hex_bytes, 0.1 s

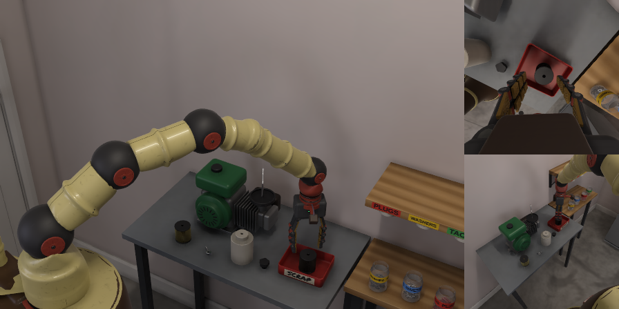R 219 1372 1489, 0 100 1, 100 0 8, 71. Camera 1483, -1 57 82, 100 1 0

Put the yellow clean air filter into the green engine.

86E6FB739800800800773
